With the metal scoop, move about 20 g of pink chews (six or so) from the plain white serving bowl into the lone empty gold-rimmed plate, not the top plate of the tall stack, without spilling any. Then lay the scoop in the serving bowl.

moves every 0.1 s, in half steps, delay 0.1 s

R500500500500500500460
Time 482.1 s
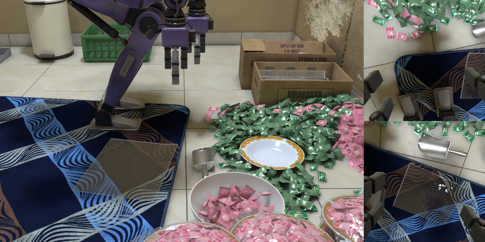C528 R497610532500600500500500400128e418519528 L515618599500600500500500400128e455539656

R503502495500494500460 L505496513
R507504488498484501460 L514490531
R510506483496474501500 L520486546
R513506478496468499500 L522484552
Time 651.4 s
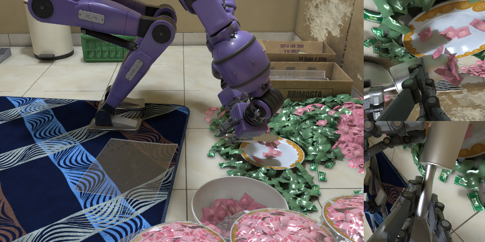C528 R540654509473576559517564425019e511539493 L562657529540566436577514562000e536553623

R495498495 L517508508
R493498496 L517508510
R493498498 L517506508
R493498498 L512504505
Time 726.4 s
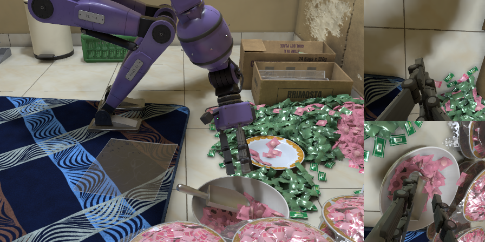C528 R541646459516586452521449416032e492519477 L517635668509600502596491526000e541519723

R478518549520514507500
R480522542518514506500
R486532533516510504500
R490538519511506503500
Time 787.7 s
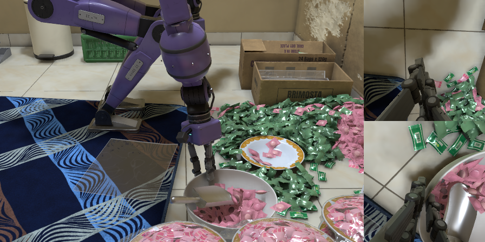C528 R520666476514597479554475420008e492524479 L517635668509600502596491526000e541519723

R498502494498510501500
hold
hold
hold
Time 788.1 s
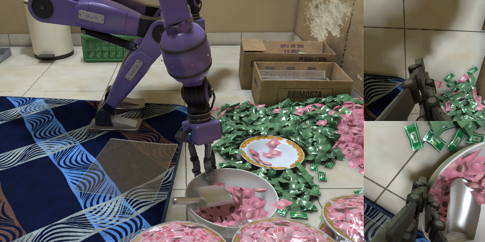C528 R520666476513597478548475416005e491525479 L517635668509600502596491526000e541519723

hold
hold
hold
hold
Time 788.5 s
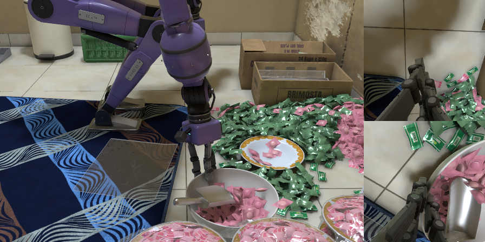C528 R520666476513597478548475416004e492525479 L517635668509600502596491526000e541519723

hold
hold
hold
hold
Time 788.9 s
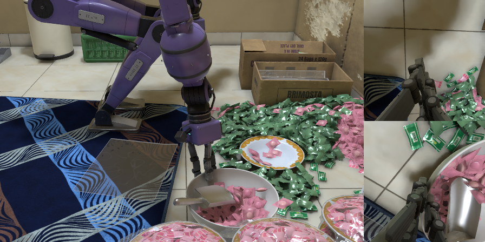C528 R520666476513597478548475416004e491525479 L517635668509600502596491526000e541519723

hold
hold
hold
hold
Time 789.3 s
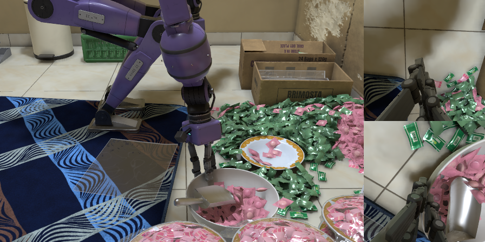C528 R520666476513597478548474416004e492525479 L517635668509600502596491526000e541519723

hold
hold
hold
hold
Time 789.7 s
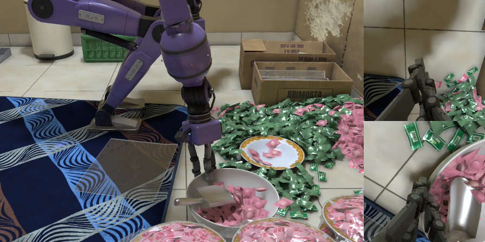C528 R520666476513597478548474416004e492525479 L517635668509600502596491526000e541519723

hold
hold
hold
hold
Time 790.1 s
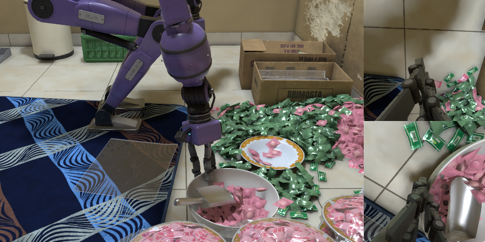C528 R520666476513597478548474416004e492525479 L517635668509600502596491526000e541519723

R501500502
R497500505
R497500505
R499500502499500498508
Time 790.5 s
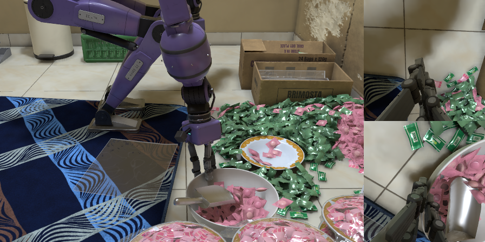C528 R519666476513597478548474416004e491525479 L517635668509600502596491526000e541519723

hold
hold
hold
hold
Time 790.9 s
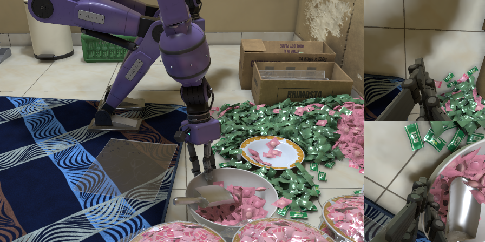C528 R519666477514597478548474416004e491525479 L517635668509600502596491526000e541519723

hold
hold
hold
hold
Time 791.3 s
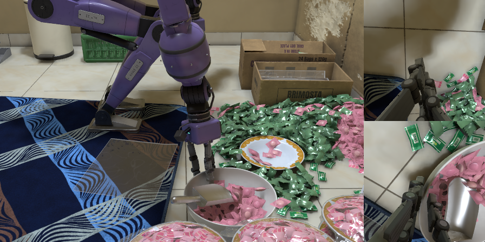C528 R520666477514597478548474416014e491525479 L517635668509600502596491526000e541519723

hold
hold
hold
hold
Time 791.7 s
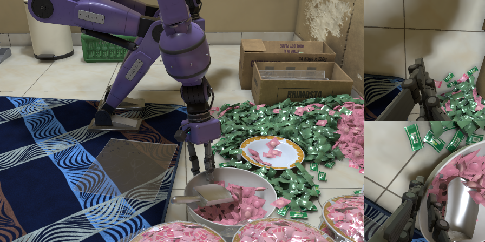C528 R520666477514596478548474416014e491525479 L517635668509600502596491526000e541519723

hold
hold
hold
hold
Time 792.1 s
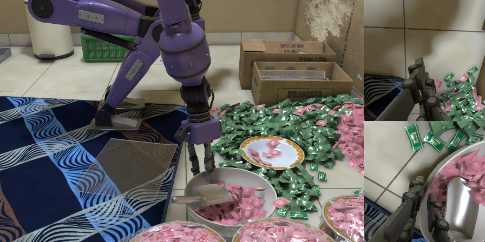C528 R520666477514596478548474416014e491525479 L517635668509600502596491526000e541519723

hold
hold
hold
hold
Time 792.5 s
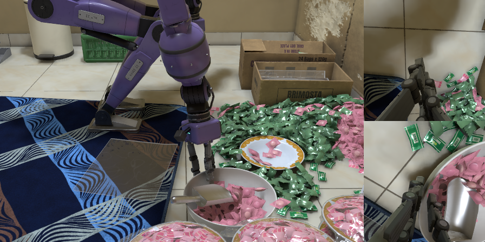C528 R520666477514596478548474416014e491525479 L517635668509600502596491526000e541519723

hold
hold
hold
hold
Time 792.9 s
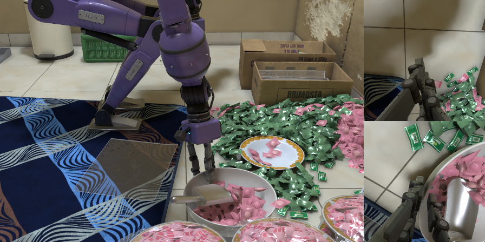C528 R520666477514596478548474416014e491525479 L517635668509600502596491526000e541519723

hold
hold
hold
hold
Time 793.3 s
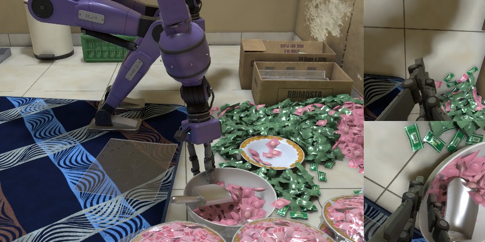C528 R520666477514596478548474416014e491525479 L517635668509600502596491526000e541519723

hold
hold
hold
hold
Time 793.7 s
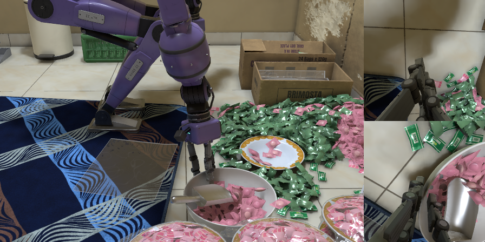C528 R520666477514596478548474416014e491525479 L517635668509600502596491526000e541519723

hold
hold
hold
hold
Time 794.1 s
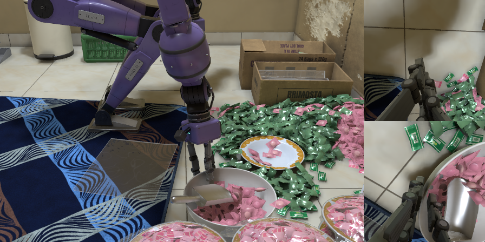C528 R520666477514596478548474416014e491525479 L517635668509600502596491526000e541519723

hold
hold
hold
hold
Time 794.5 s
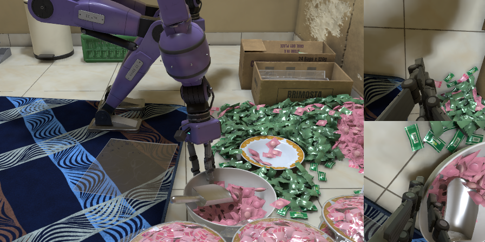C528 R520666477514596478548474416014e491525479 L517635668509600502596491526000e541519723

hold
hold
hold
hold
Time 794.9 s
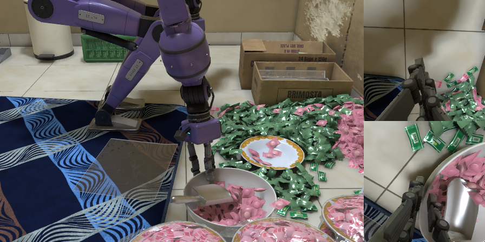C528 R520666477514596478548474416014e491525479 L517635668509600502596491526000e541519723

hold
hold
hold
hold
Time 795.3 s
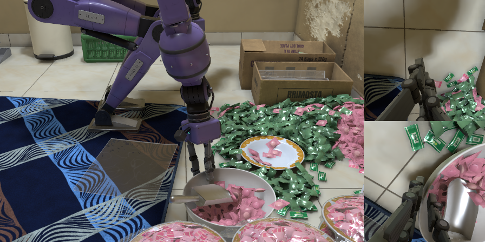C528 R520666477514597478548474416014e491525479 L517635668509600502596491526000e541519723

hold
hold
hold
hold
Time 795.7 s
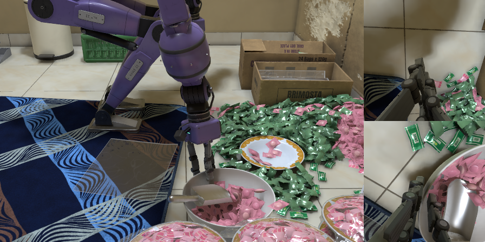C528 R519666477514597478548474416014e491525479 L517635668509600502596491526000e541519723

hold
hold
hold
hold
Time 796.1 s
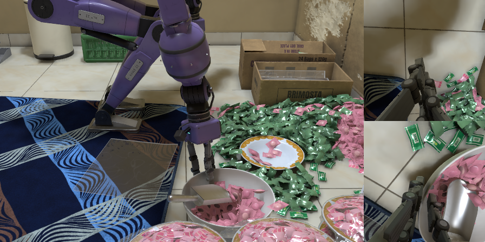C528 R519666477514597478548474416014e491525479 L517635668509600502596491526000e541519723

hold
hold
hold
hold
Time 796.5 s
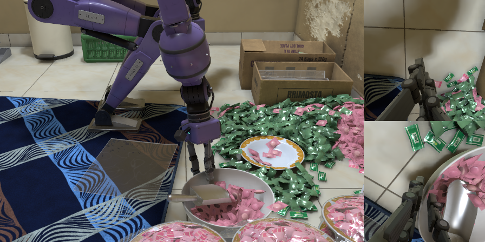C528 R519666477514597478548474416014e491525479 L517635668509600502596491526000e541519723

hold
hold
hold
hold
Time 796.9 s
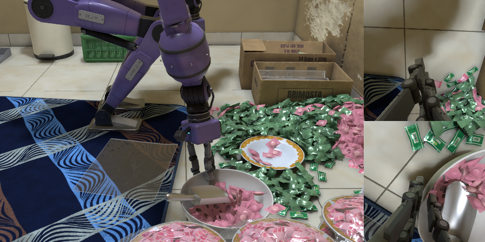C528 R519666477514597478548474416014e491525479 L517635668509600502596491526000e541519723

hold
hold
hold
hold
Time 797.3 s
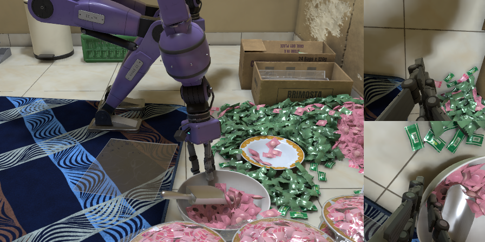C528 R519666477514597478548474416014e491525479 L517635668509600502596491526000e541519723

hold
hold
hold
hold
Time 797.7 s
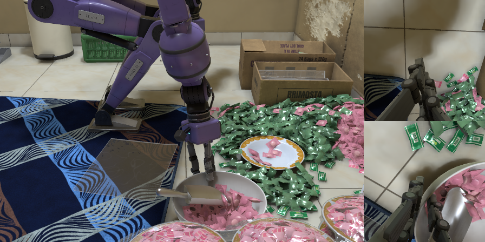C528 R519666476514596477548474416014e491525479 L517635668509600502596491526000e541519723

hold
hold
hold
hold
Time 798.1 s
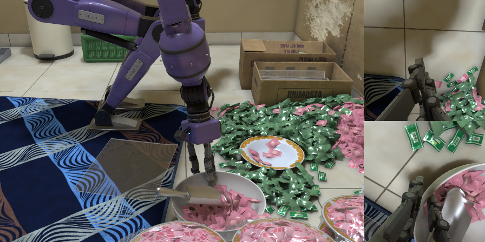C528 R519666476514596477548474416014e491525479 L517635668509600502596491526000e541519723

hold
hold
hold
hold
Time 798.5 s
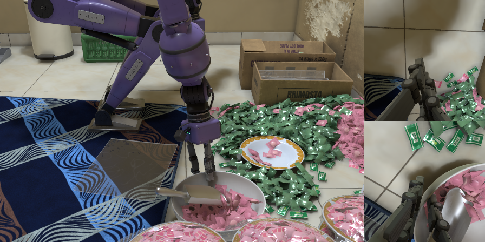C528 R519666476514596477548474416014e491525479 L517635668509600502596491526000e541519723

hold
hold
hold
hold
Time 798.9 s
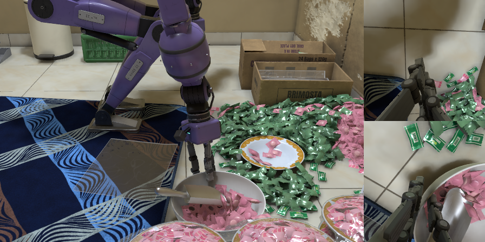C528 R519666476514596477548474416014e491525479 L517635668509600502596491526000e541519723

hold
hold
hold
hold
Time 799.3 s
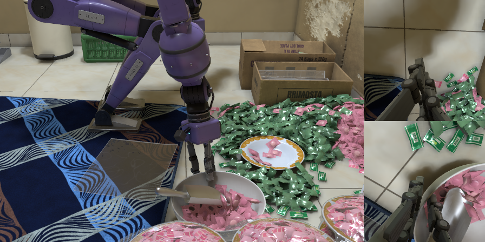C528 R519666476514596477548474416014e491525479 L517635668509600502596491526000e541519723

hold
hold
hold
hold
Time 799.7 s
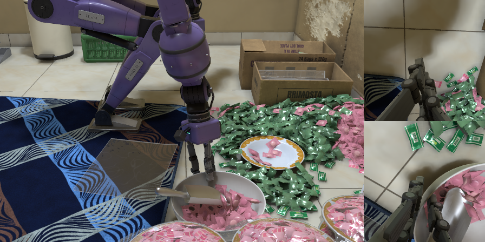C528 R519666476514596477548474416014e491525479 L517635668509600502596491526000e541519723

hold
hold
hold
hold
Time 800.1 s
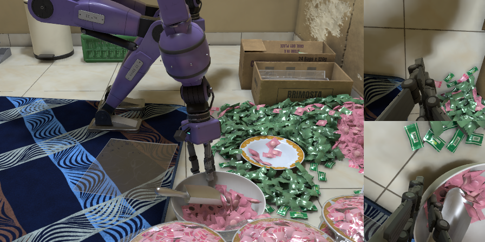C528 R519666476514596477548474416014e491525479 L517635668509600502596491526000e541519723

hold
hold
hold
hold
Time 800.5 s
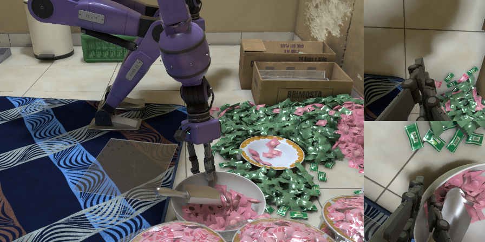C528 R519666476514596477548474416014e491525479 L517635668509600502596491526000e541519723

hold
hold
hold
hold
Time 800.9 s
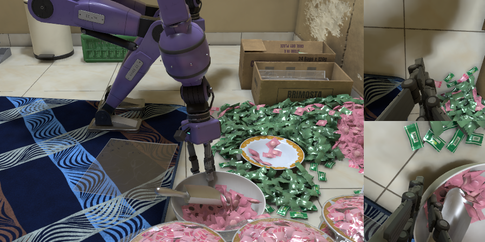C528 R519666476514596477548474416014e491525479 L517635668509600502596491526000e541519723

hold
hold
hold
hold
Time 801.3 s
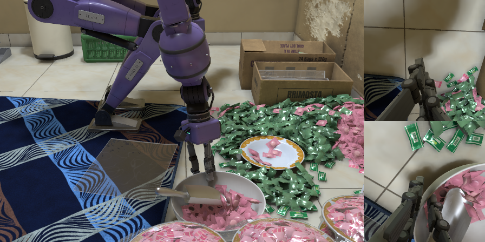C528 R519666476514596477548474416014e491525479 L517635668509600502596491526000e541519723

hold
hold
hold
hold
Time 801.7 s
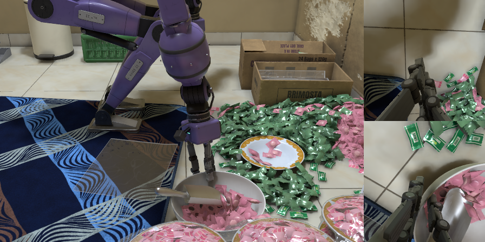C528 R519666476514596477548474416014e491525479 L517635668509600502596491526000e541519723

hold
hold
hold
hold
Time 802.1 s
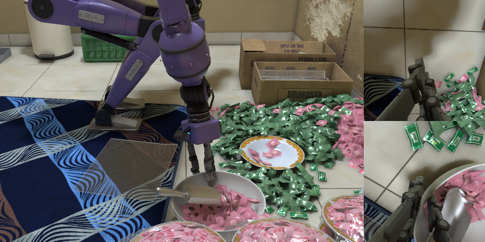C528 R519666476514596477548474416014e491525479 L517635668509600502596491526000e541519723

hold
hold
hold
hold
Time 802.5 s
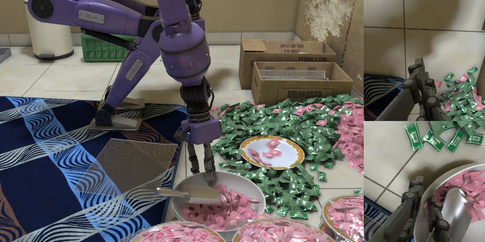C528 R519666476514596477548474416014e491525479 L517635668509600502596491526000e541519723

hold
hold
hold
hold
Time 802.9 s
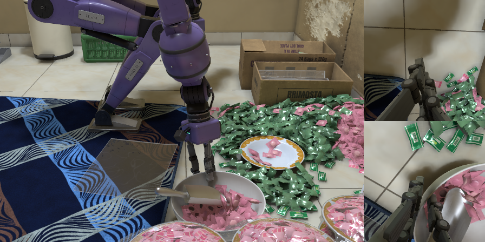C528 R519666476514596477548474416014e491525479 L517635668509600502596491526000e541519723

hold
hold
hold
hold
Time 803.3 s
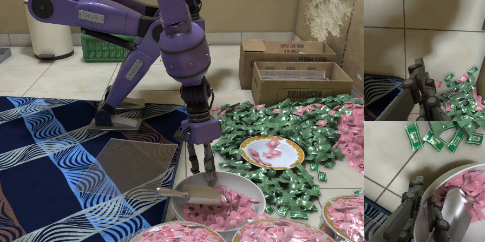C528 R519666476514596477548474416014e491525479 L517635668509600502596491526000e541519723

hold
hold
hold
hold
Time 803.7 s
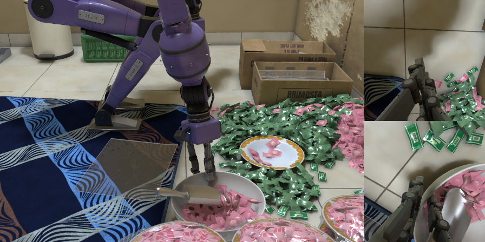C528 R519666476514596477548474416014e491525479 L517635668509600502596491526000e541519723

hold
hold
hold
hold
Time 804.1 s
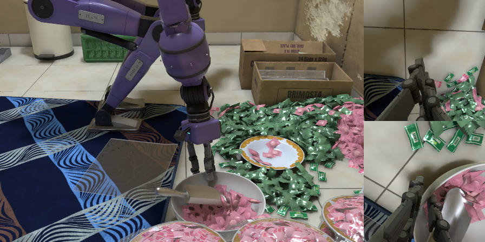C528 R519666476514596477548474416014e491525479 L517635668509600502596491526000e541519723

hold
hold
hold
hold
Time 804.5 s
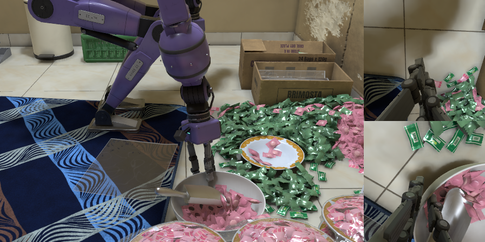C528 R519666476514596477548474416015e491525479 L517635668509600502596491526000e541519723

hold
hold
hold
hold
